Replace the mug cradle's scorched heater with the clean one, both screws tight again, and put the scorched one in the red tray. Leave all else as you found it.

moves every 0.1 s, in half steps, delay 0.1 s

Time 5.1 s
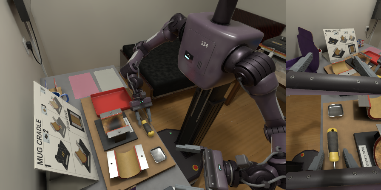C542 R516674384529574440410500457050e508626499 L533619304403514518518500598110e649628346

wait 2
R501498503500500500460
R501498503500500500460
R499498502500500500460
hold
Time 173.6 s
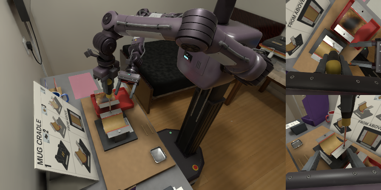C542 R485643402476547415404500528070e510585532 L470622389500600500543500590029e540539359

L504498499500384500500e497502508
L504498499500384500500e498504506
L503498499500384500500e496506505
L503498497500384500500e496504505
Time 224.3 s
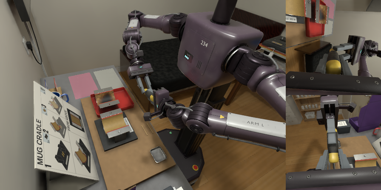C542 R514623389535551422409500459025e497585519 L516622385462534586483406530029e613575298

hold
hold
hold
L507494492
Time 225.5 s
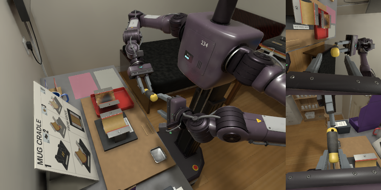C542 R514623389535551422409500459025e497585519 L525614362457541580490409541060e635574304

R505530498507500505500 L520476405446496538500e553518530
R505554491512500507500 L518476409448496537500e547520530
R507580486518498509500 L516478416452498532500
R506598483522498510500 L512480432461498524500
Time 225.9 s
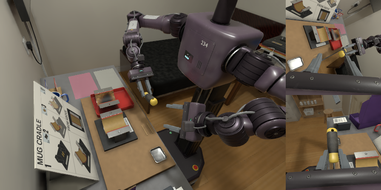C542 R515630388534556425409500459025e494586516 L530608341441555560511432573060e647578311

R506608483526498511500 L510486450472498518500
R507606488522498510500 L506490472483498511500
R507594492516500508500 L503494491
R505576498509500505500 L501498503497500501500
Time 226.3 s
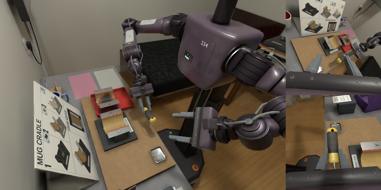C542 R516653384530571436410500457025e489593502 L532605329432557546518452586060e653580315

R501560503 L501498504
R499538504
R501514503
hold
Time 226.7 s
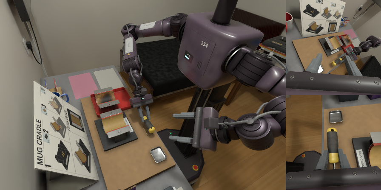C542 R516667383529574439410500457025e489599498 L532605329432557545518453586060e653580315

hold
R501498503
hold
R499496504 L500498506
hold
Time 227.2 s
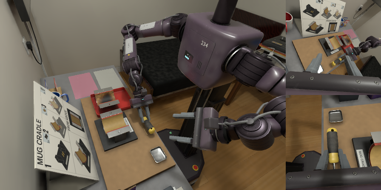C542 R517667383529574439410500457025e489599498 L532605329432557545518453586060e653580315

hold
L501498504
hold
R501502503
R501514504
R502524505502500501500
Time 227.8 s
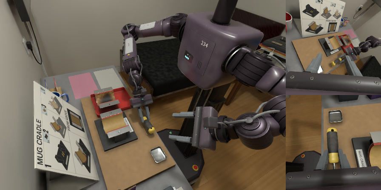C542 R516667383529574439410500457025e489599498 L531605329432557545518453586060e653580315

R503528503
R501526503
R501520504
R501512503
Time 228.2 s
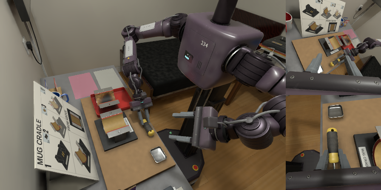C542 R516673383529575440410500457025e490601497 L531605329432557545518453586060e653580315

hold
R499502502500500500500
hold
hold
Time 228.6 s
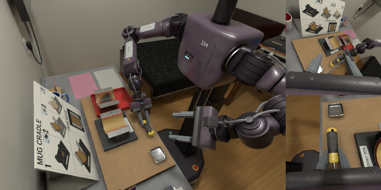C542 R517675383529574439410500457025e490602497 L531605329432557545518453586060e653580315

R501502503502500501525
hold
hold
hold
hold
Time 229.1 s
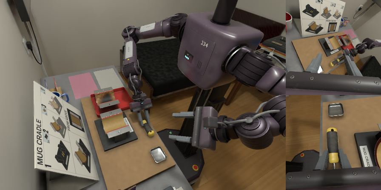C542 R517675383529574440410500457035e490602497 L531605329432557545518453586060e653580315

hold
R499494504
R496476511e497482509
R492456523e496470522
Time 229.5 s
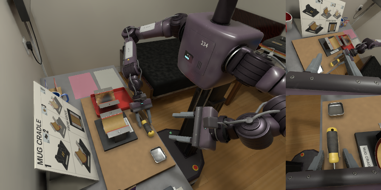C542 R516675383529575440410500457050e490602497 L531605329432557545518453586060e653580315

R488442532
R484434539500500500530
R478428548
R476426555
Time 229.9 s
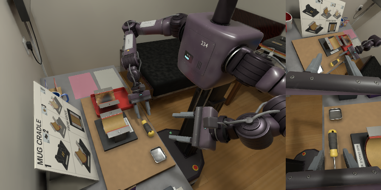C542 R513663389529575440410500457050e490594504 L531605329432557546518453586060e653580315

R473420563
R472420564
R478434554
R484452539
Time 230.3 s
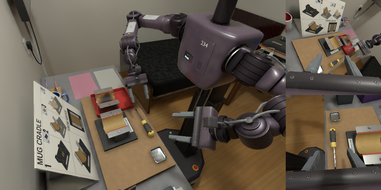C542 R507645402528575440410500457079e496584518 L531605329432557546518453586060e653580315

R491474520
R498490506
hold
hold
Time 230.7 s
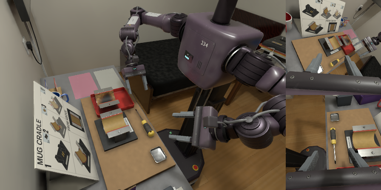C542 R505639408529575440410500457080e499581523 L531605329432557545518453586060e652580315

hold
hold
R504500501
R504502501
hold
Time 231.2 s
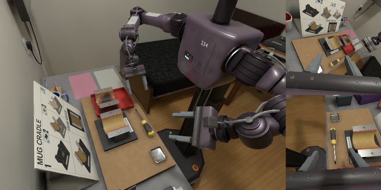C542 R505639407529575440410500457080e499581523 L531605329432557545518453586060e653580315

hold
hold
hold
hold
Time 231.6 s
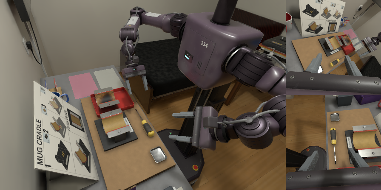C542 R505639407529575440410500457080e499581523 L531605329432557545518453586060e653580315

hold
hold
hold
hold
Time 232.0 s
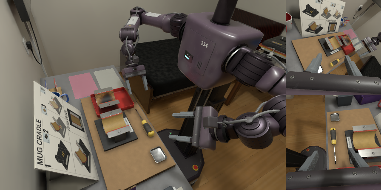C542 R505639407529575440410500457080e499581523 L531605329432557545518453586060e653580315

done
